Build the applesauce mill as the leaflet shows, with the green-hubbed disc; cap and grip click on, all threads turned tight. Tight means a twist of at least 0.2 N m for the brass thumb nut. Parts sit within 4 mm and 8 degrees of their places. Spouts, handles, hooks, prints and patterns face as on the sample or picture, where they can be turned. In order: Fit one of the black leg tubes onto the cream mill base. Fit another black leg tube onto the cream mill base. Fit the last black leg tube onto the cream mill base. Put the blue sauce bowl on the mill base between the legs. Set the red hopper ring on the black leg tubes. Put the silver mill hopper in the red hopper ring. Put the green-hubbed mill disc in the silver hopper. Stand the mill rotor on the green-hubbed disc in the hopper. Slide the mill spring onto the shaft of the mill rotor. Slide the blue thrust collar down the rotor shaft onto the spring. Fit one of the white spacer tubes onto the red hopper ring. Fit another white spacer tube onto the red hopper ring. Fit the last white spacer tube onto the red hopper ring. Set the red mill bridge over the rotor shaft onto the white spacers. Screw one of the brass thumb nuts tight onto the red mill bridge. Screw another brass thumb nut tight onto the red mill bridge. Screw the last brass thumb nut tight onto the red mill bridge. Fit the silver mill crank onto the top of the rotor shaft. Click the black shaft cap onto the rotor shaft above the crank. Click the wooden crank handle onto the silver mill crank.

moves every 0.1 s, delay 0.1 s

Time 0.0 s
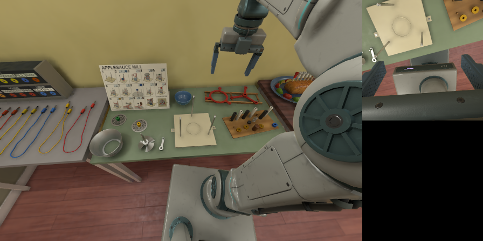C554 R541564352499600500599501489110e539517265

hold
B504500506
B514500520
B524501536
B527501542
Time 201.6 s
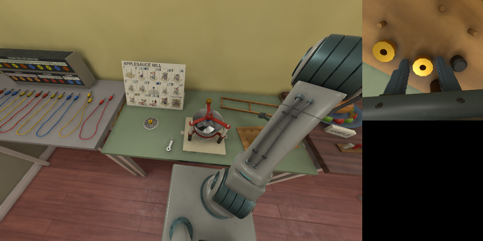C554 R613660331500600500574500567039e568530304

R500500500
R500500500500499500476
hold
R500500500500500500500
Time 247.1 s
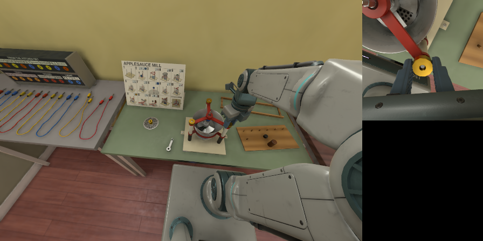C554 R552615330499600500595501531027e540518252

R500500500500559500500
R500500500500559500500
R500500500500559500500
R500500500500559500500
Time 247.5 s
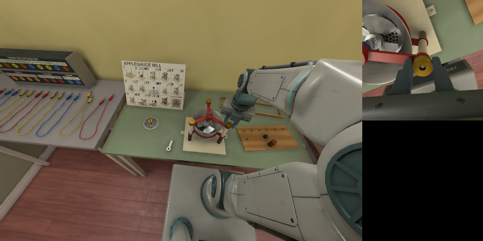C554 R552616330499600500587501450027e537518252

R500500500500559500500
R500500500500559500500
R500500500499559500500
R500500500499559500500
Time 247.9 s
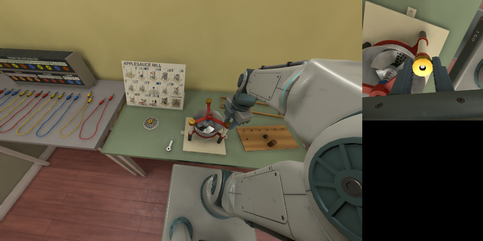C554 R552616330499600500521500402027e534518252

R500500500500559500500
R500500500500560500500
R500500500500560500500
R500500500500559500500
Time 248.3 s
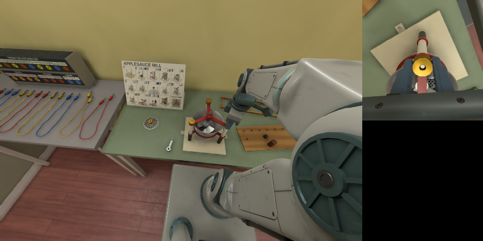C554 R552616330499600500441500419027e532518253

R500500500500559500500
R500500500500559500500
R500500500499555500500
R500500500499536500500
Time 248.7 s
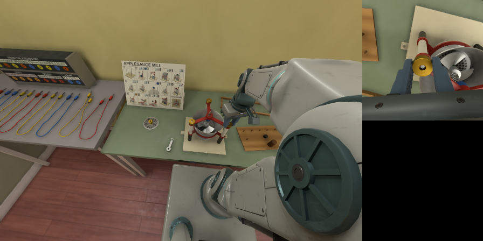C554 R552616330499600500400499497027e528518254

R500500500500515500500
hold
hold
R500500500500500500510
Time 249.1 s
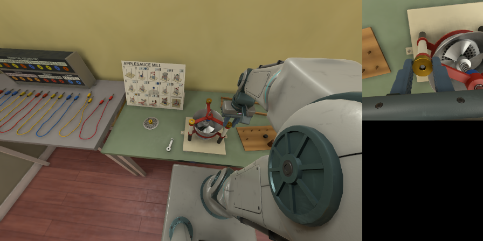C554 R552616330499600500401499511027e528518255

hold
hold
hold
R500500500500496500500
R500500500500478500500
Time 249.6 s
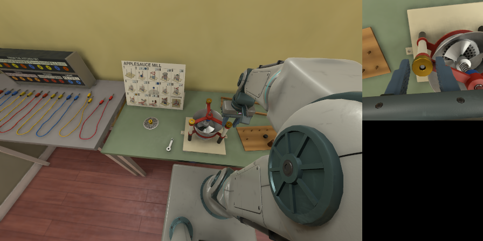C554 R552616330499600500401499510037e528518255

R500500500500458500500
R500500500500447500500
R500500500500445500500
R500500500500445500500
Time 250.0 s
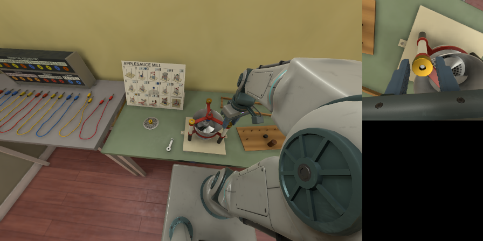C554 R552616330499600500411499454037e530518254

R500500500500445500500
R500500500500445500500
R500500500500445501500
R500500500500445501500
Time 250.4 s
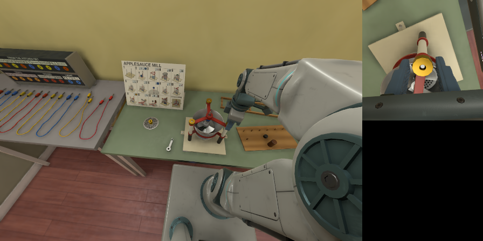C554 R552616330500600500469500405037e532518253

R500500500500445500500
R500500500500445500500
R500500499500445500500
R500500500500445500500
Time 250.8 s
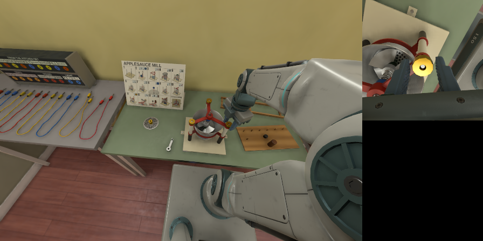C554 R552616330499600500544500410037e535518253

R500500500500445500500
R500500500500445500500
R501500500500445500500
R500500500500445500500
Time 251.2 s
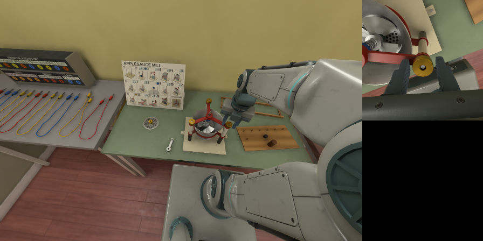C554 R552616329499600500594501467037e537518252

R500500500500445500500
R500500500500445500500
R500500500500445500500
R500500500500445500500
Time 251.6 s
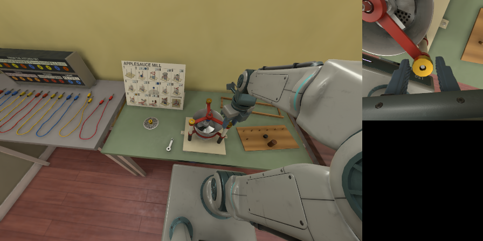C554 R552616330499600500590501543037e540518252

R500500500500445500500
R500499500500445500500
R500500500500445500500
R500500500500445500500
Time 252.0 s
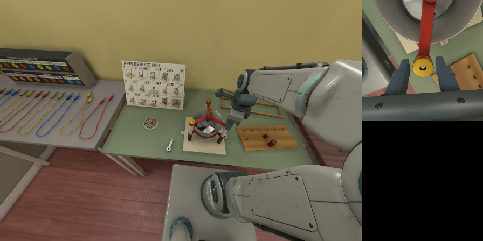C554 R552616330499600500525500597037e543518251

R500500500500445500500
R500500500500445500500
R501500500500445500500
R501500500500445500500
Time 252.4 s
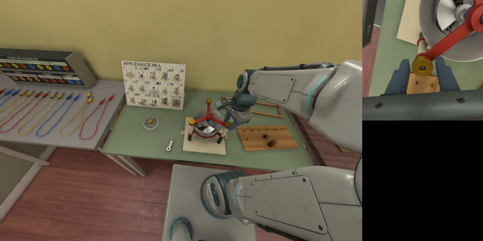C554 R552616330500600500450500587037e546518251

R500500500500449501500
R500500500500467500500
R500500500500486500500
hold
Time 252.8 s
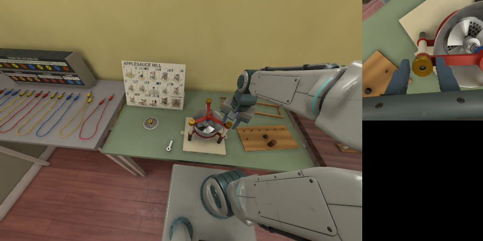C554 R552616330500600500415500553037e547518251

R500500500500500500478
hold
hold
hold
R500500500500504500500
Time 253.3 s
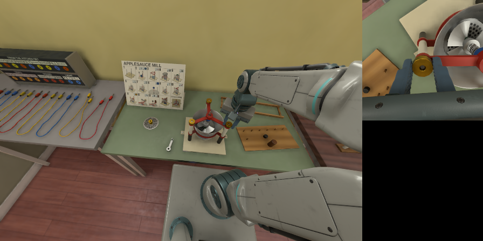C554 R552616330499600499415500552029e547518251

R500500500500524500500
R500500500500545500500
R500500500500556500500
R500500500500559500500
